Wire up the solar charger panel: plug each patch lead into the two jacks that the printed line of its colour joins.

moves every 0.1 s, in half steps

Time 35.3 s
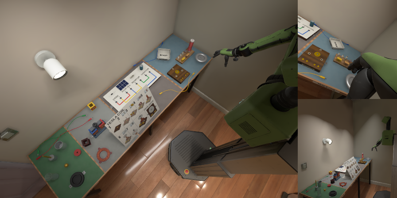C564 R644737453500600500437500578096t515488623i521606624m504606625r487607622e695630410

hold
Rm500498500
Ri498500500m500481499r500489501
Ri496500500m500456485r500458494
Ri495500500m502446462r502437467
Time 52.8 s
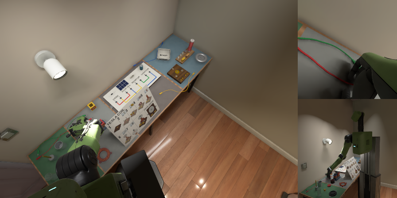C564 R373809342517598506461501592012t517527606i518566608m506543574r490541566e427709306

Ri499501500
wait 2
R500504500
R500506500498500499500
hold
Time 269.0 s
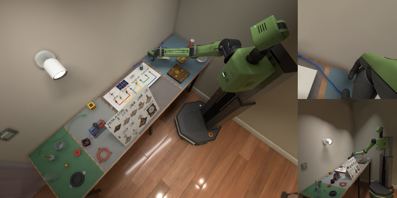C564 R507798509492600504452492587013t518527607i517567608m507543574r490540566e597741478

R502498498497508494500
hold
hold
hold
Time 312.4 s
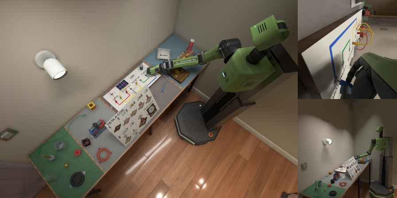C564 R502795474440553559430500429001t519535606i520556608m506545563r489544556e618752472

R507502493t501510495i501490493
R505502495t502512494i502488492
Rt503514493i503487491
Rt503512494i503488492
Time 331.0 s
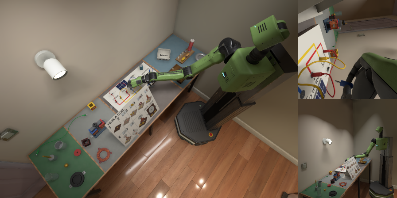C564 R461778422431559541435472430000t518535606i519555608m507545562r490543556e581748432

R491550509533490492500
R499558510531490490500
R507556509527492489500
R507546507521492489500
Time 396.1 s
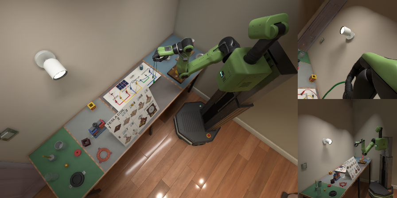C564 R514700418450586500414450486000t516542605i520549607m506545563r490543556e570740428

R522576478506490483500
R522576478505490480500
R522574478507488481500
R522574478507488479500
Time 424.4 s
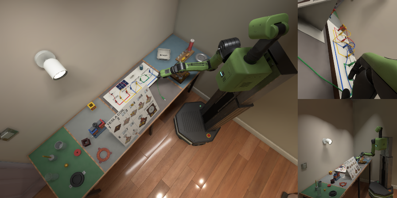C564 R533788446477594523404481481013t518527606i517567608m506543574r490540566e637758461

R544512520478528490500
R544508520478530490500
R544508520478530490500
R544508520480532491500
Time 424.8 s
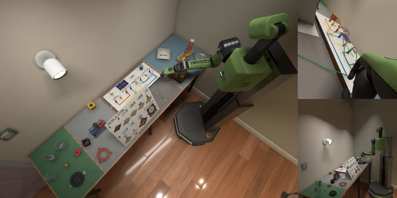C564 R542790450487598511401486505013t518527606i517567608m506543574r490540566e642754468

R543508521480532491500
R543506521482532492500
R543504521484534492500
R545500522484534492500
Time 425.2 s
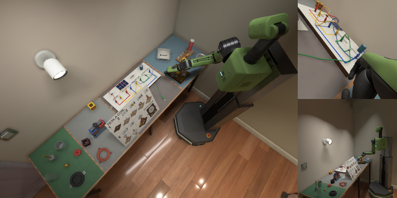C564 R552791453494600500404494529013t518527606i517567608m506543574r490540566e647750474

R545498522486534493500
R545496524487536494500
R545494524487536495500
R545492524489536496500
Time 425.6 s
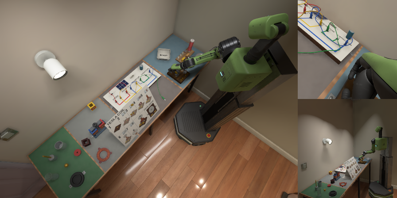C564 R561790458497600491415502552013t518527606i517567608m506543574r490540566e651743482

R545490524491536497500
R544488526492538497500
R546486527494538498500
R545486528497538497500
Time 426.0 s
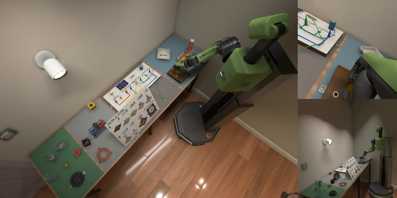C564 R569788463496599486429507571013t518527606i517567608m506543574r490540566e654735490

R544486530499538497500
R544488532500538500500
R543488534502538501500
R538488530502534501500
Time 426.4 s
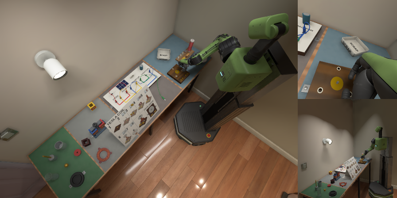C564 R578786469493599487451508587013t518527606i517567608m506543574r490540566e655726498

R531490526504526499500
R518496515503516499500
hold
R500500500
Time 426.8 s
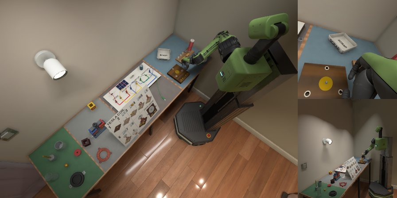C564 R584784474491599490466506594013t518527606i517567608m506543574r490540566e655722500

hold
B501500500
B509500502
B524500506
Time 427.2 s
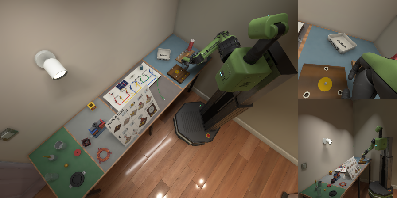C564 R583784474490599490467506594013t518527606i517567608m506543574r490540566e654722500

B541501515
B552502525
B556502525
B553503522
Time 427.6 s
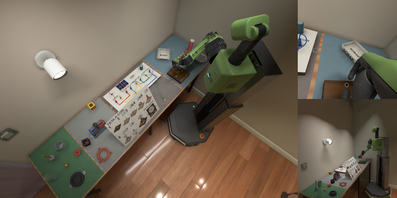C564 R558784470491599490464506593013t518527606i517567608m506543574r490540566e633722498

B545503519
B531502514
B514502508
B502502510
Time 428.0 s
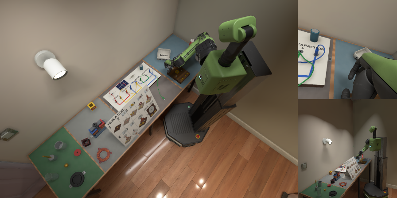C564 R544784465492599490460506592013t518527606i517567608m506543574r490540566e615723496

B498502517
B499502530
B500502544
B501502556
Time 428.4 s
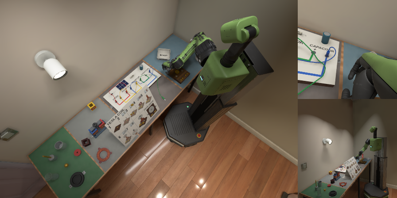C564 R538784458493599489451506587013t518527606i517567608m506543574r490540566e606722495

R497500496 B501502565
R501498498 B500502573
B500502577
R498500499500498500500 B500502579
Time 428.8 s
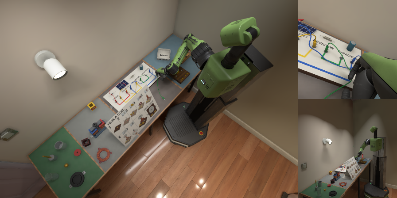C564 R527784442495599488436506577013t518527606i517567608m506543574r490540566e585723491

R498500499 B500502578
B500502575
B500502569
B500502561
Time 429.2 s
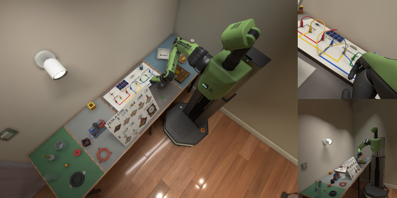C564 R516784419498599487419506559013t518527606i517567608m506543574r490540566e563723481

B500502550
R501500502 B500502538
B499502524
B499502511
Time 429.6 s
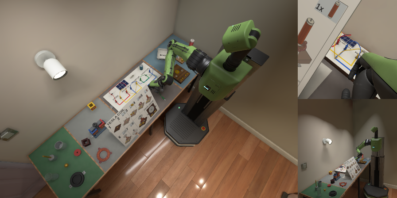C564 R513784409499599487414506551013t518527606i517567608m506543574r490540566e552722474

R502500503500502500500
hold
R500500500
hold
hold
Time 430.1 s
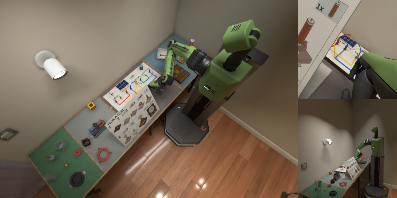C564 R514784409499599487414506551013t518527606i517567608m506543574r490540566e552722474

R510510494496490498500 B500500500
R520520487491480494500
R532526483488472491500
R538528481486470490500
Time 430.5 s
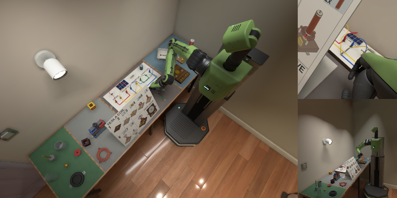C564 R517787406505598482409512540013t518527606i517567608m506543574r490540566e553720476

R542528481484468489500
R547526480481468488500
R548522482481468488500
R549520484481468488500
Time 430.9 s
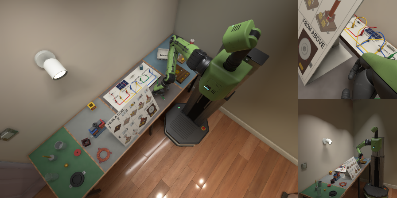C564 R527793402518594473404523517013t518527606i517567608m506543574r490540566e556715479

R544518484480468491500
R542514484477468493500
R539512483475470494500
R534508483474470495500
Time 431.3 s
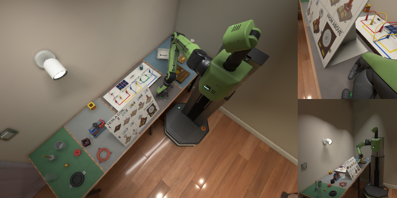C564 R536796398530588464405529491013t518527606i517567608m506543574r490540566e558710482

R527506486473472498500
R520504487472472501500
R514502489472472503500
R507498493473472505500
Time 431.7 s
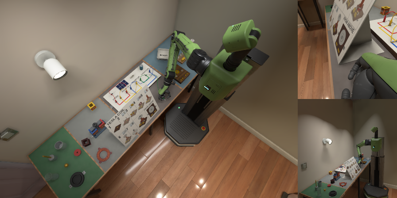C564 R541796395538580455409524466013t518527606i517567608m506543574r490540566e558707483

R503498501474472507500
R498498508475472506500
R491500520478470506500
R483504534480472510500
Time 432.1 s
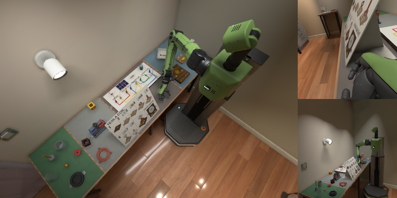C564 R541796396544575450416514447013t518527606i517567608m506543574r490540566e553705482

R476512548486476508500
R471518556493482507500
R473520555499488506500
R478516544501492506500
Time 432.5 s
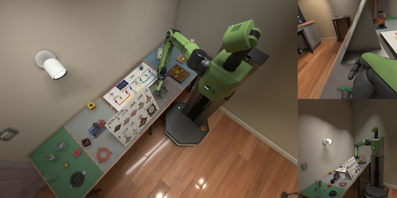C564 R536799408548573452426504433013t518527606i517567608m506543574r490540566e548703482

R488508526
hold
R500500500
hold
hold
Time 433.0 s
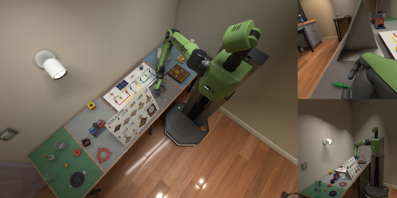C564 R534800411547574453427504432013t518527606i517567608m506543574r490540566e547703481

R501504494504502502500
R504508488506506506500
R507510484509508506500
R507510484510508508500
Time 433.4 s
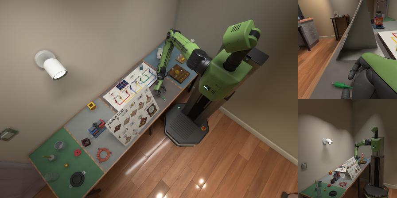C564 R535802409544577454425504435013t518527606i517567608m506543574r490540566e550704482

R506512482512508509500
R507512481512510509500
R507510481512510509500
R507510484510510508500
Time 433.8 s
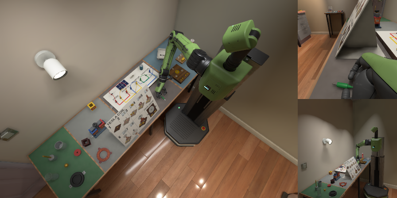C564 R536805406536584459420505440013t518527606i517567608m506543574r490540566e555707482

R506510487507510507500
R505510492504508507500
R503510493501506506500
R502508496499504506500
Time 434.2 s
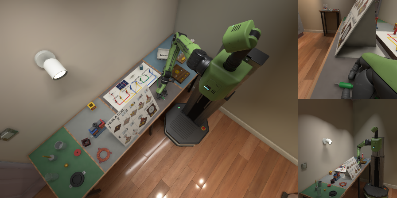C564 R536807404530587460417503444013t518527606i517567608m506543574r490540566e562712482

R501508497500504504500
R501506497500502504500
R501506497499502503500
R502504499
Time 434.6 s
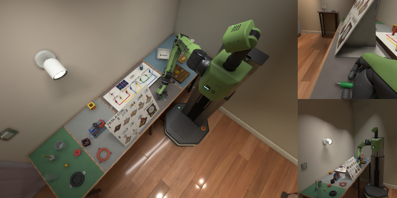C564 R536808403527587459416500446013t518527606i517567608m506543574r490540566e566714481

hold
hold
R500502500501500502500
hold
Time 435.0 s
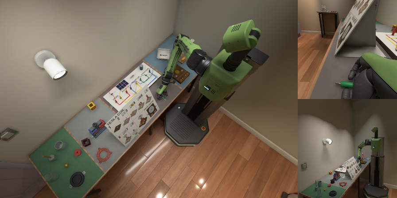C564 R536809403526588459416500446013t518527606i517567607m506543574r490540566e567715481

R500502500500502500500
hold
hold
Rt500504501i501496501
hold
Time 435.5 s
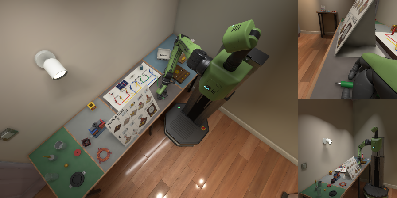C564 R536809403526587459415500447012t518527606i518566608m506543574r490540566e567715481

Rt500504500i501495500
Rt499503500i500495500
Ri500495500
Rt499502500i500495500
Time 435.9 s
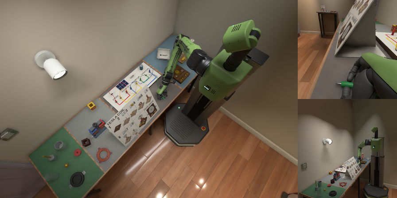C564 R536809403526587459415500447005t518531606i518560608m506543574r490540566e567715481

Rt499503500i500495500
Rt500504500i501495500
Rt500503500i500500501
Rt500506497i501494496m500500498r500500499
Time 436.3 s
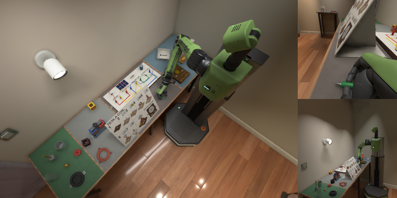C564 R536809403526587459415500447002t518533606i519556608m506543574r490540566e567715481

Rt501514492i502487491m500500497r500500497
Rt502519488i504482487m500500497
Ri503483489m500500497r500500497
Rt502520488i503482488m500500497r500500497
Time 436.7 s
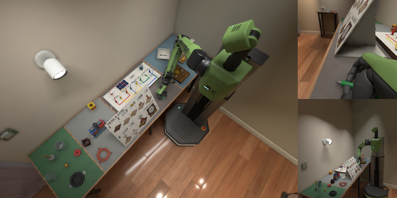C564 R536809403526587459415500447000t519535606i519555607m506543571r490540563e567715481

Rt501515492i503485491m500500497r500500497
Rm500500497r500500497
Rt502517489i504483489m500500497r500501497
Rt502519488i504482488m500500497r500501497
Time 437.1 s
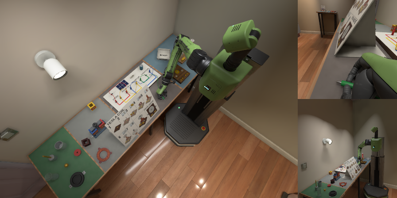C564 R536809403526587459415500447000t518535606i519555607m506543567r490541559e567715481

R499496503502498499500m500500497
R499490503501496497500r500501498
R497484502500494493500t502518489i504483488m500501498
R497480499500494493500t501513492i503487492m500501498r500501499
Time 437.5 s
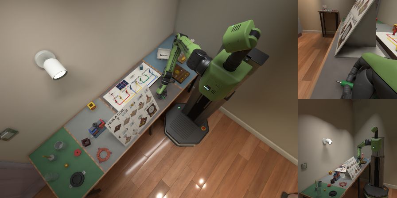C564 R536807404529587460417502445000t518535606i519555608m507544564r490542556e563712482

R499474498501490490500t500509495i502491495r500501499
R501472497499486491500t500508495m500501499r499501499
R498474501492478495500
R495478503485472502500
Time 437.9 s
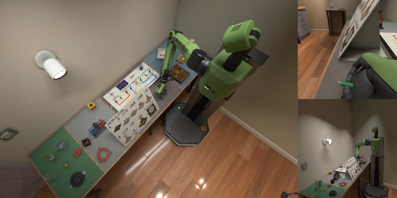C564 R536802403537585462423505436001t518535606i520555608m507545562r489543555e552705482

R493482507482468509500
R492482510481468512500
R493482511480470513500
R491482512480470513500
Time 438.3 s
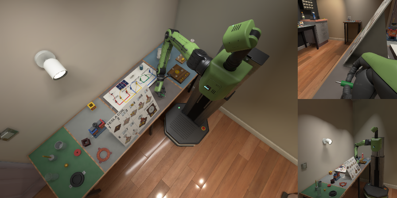C564 R535798405540582460439491421001t518535606i520555608m507545562r489543555e545702481

R492480514480472513500
R491478515478472514500
R490476518476472515500
R490474518477474516500
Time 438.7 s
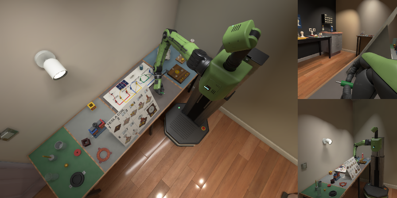C564 R533794408541580455458472413001t518535606i520555608m507545562r489543555e541701479

R489472521477476516500
R489472521477476519500
R488472522476478522500
R486472523476480522500t501510495m500500501r500500501
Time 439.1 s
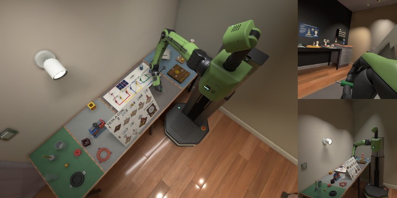C564 R530788412538577449479453414001t518535606i520555608m507545562r489543555e538700478

R486474523476482522500t501512493i501488493
R486474523475484525500t502514492i502487492
R484476524476486526500
R484478524476488526500t501509495i501491495m500500499r500500499
